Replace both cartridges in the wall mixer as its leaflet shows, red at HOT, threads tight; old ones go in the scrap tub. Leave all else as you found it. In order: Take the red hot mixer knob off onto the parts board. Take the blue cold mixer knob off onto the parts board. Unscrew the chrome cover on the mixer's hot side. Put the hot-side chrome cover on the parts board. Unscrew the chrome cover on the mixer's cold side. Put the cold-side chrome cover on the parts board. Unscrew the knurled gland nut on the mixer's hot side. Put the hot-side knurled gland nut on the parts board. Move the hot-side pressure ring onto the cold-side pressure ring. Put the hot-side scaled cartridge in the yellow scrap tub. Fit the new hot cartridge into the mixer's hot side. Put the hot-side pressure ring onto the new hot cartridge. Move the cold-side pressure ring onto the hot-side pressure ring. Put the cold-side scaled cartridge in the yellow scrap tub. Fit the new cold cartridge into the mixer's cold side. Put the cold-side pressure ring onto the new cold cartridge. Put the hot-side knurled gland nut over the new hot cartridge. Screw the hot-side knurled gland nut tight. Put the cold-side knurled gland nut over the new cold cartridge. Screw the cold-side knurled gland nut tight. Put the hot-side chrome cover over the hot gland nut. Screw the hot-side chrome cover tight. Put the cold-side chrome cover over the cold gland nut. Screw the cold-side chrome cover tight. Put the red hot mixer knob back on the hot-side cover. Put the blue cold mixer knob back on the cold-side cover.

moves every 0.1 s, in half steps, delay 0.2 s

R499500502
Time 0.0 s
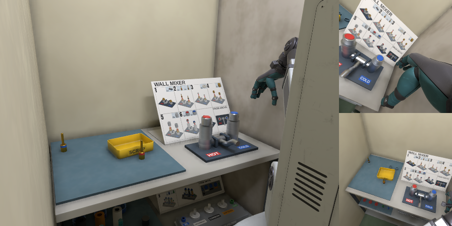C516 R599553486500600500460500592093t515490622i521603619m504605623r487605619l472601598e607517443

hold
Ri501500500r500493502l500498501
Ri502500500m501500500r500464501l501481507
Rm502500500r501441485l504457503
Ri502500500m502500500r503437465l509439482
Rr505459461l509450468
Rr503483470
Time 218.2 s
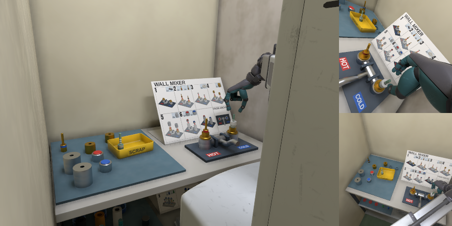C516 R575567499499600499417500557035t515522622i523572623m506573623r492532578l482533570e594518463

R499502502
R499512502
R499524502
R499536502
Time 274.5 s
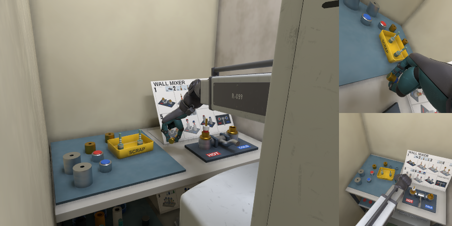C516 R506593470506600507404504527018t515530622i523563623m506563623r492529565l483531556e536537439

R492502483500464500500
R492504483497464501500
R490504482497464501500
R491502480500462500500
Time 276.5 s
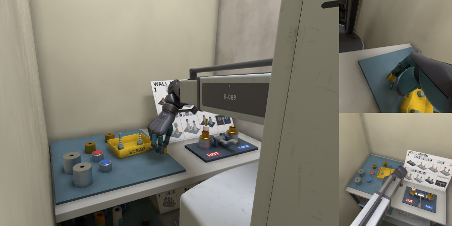C516 R497595452496600508443504418018t514530622i523562623m507563623r492529564l483531556e519540449

R500508500
R500518500t503514495
R502528501
R501532503
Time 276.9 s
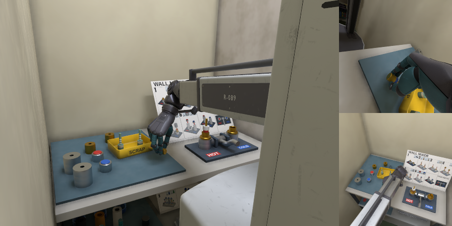C516 R496597451495600508443504418018t514530622i523562623m507563623r492529564l483531556e519541449

R501526503
R500518500
R500510500
R501506503
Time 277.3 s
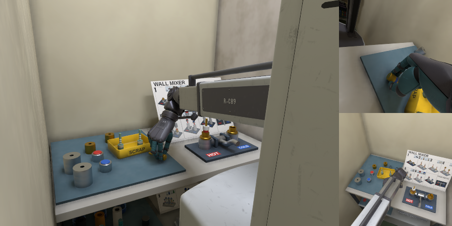C516 R497602451495600508443504418018t515530622i523563623m507563623r492529564l483531556e519546449

R501504503
hold
hold
R501502503t501507498i500497499m499497499r500500499
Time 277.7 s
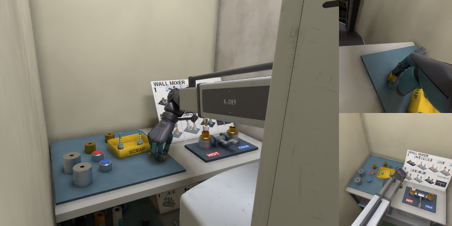C516 R497603451495600508443504418018t515530622i523563623m507563623r492529564l483531556e519546449

R501500503t500501500i500501500m500501500r500500499
Rt500499500r499500500
R499498502r499500500
R499488502t500499500i500501500m500501500r500500499
R501474503t500499500r500500499
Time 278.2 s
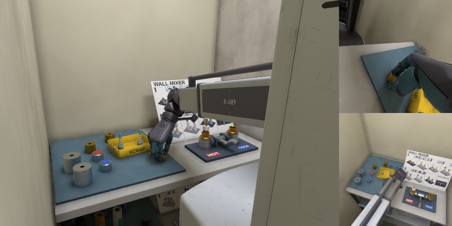C516 R497603451495600508443504418021t515528622i523564623m507565623r492529564l483531556e519546449

R501462503498502499500t500495500i500505500m500505500r500500501l500500501
R501456503498508499500t500493500i500509500m500508500r500501507l500500502
R497466508499520502500t500495500i500508500r500501506l500501507
R495480511497532501500l500500507
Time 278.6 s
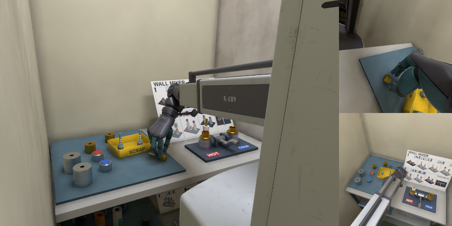C516 R496596452496600508441504419029t515524622i523569624m507569623r492529566l483531557e519540449

R496486514497536501500i500501499r499502508l500500510
R496486514497538501500r499501503l500500506
R496486514497538501500r499501503l500501503
R494486513499538502500r500501503l500501502
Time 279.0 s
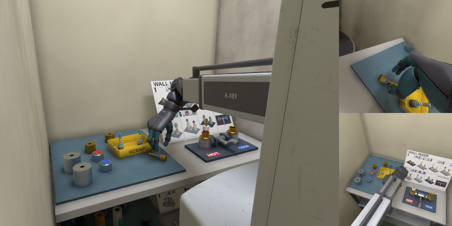C516 R496592454497600507425503433036t515522622i523573623m507573623r492530574l483531566e522538448

R494488513499536502500l500501502
R494488513497536501500
R496488514497538501500l500500503
R496488514499538502500l500500502
